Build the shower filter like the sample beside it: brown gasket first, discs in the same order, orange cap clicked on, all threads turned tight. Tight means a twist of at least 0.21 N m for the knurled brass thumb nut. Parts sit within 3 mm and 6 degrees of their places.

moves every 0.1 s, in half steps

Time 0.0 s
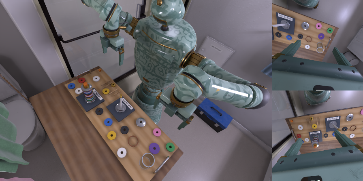C554 R482612380499600500573500432110e447567443 L542617305500600501573501432110e612584313

hold
R502494502 L502494502
R502482502e504486502 L502482502e504476508
R502468504e508470506 L502466504e506456512
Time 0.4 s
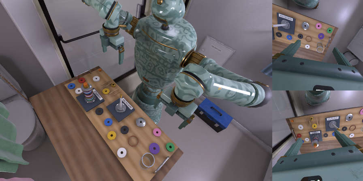C554 R482609379500600500573500432110e447566443 L543614305500600501573501432110e612582314

R504456504e510460508 L502454504e504446514
R504448504498500502500e514456506 L502448504e502442516
R500452500e512458506 L502452500e502448514
R498460500500500500500e510460506 L500460500e502454510
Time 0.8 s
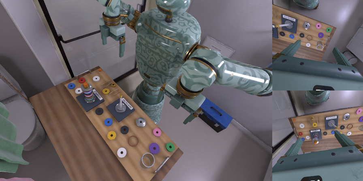C554 R482598380499600499573501432110e450556445 L543604305500600501573501432110e613570317

R500460500e510458504 L500460500e502454510
R500458500e510458504 L500458502e502454510
R500460502e510460504 L502458502e502454510
R500462500e508460504 L500460500e502456508
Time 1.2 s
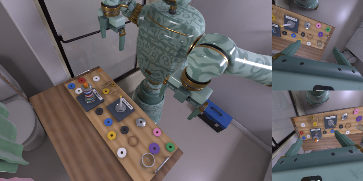C554 R482591380499600500573501432110e452547446 L543596305500600501573501432110e613559319

R500458500e508458504 L500458498e500454508
R500458500e510456504 L500458500e500452510
R500466500e508462502 L500466500e500456508
R500476500e502470500 L498478500e500466504
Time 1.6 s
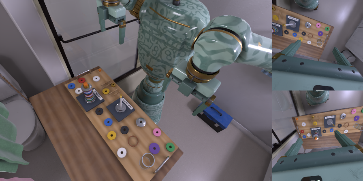C554 R482581380499600500573501432110e454538446 L543587305500600500573501432110e612549321

R498490498500500498500e500486500 Le500480500
hold
L500500500
hold
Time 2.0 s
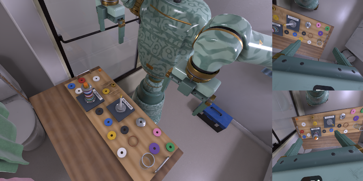C554 R482581379500600500573500432110e454536446 L542587305500600500573501432110e612547321

hold
hold
B500505499
B499512497
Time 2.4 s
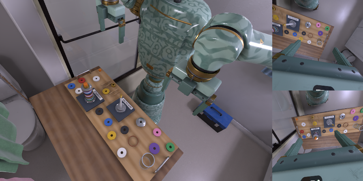C554 R482581379500600500573500432110e455536446 L543586304500600500573500432110e613547321

B498521495
B498529494
B498536493
B497541492
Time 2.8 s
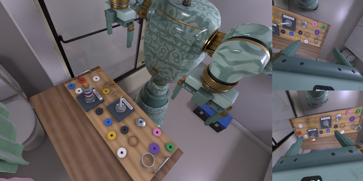C554 R492581372500600500572500431110e464536440 L551586296500600500572500430110e620547312

B497545490
B497547490
B497547490
B497546490
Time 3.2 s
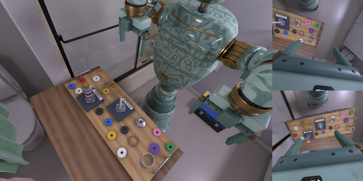C554 R506581361500600500570500428110e480536430 L563586283500600500570501428110e632547298

B497543491
B497538492
B497533493
B498526494
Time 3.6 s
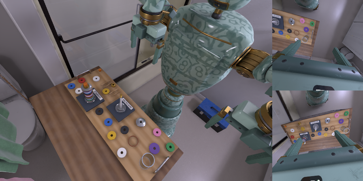C554 R516581353500600500568500427110e493536422 L571586274499600501568501427110e641547285

B499518496
B500509498
R496500504500500500500
hold
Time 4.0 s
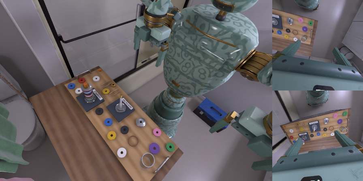C554 R519581350500600500568500426110e497536419 L573586271500600500567501426110e644547281

hold
hold
hold
hold
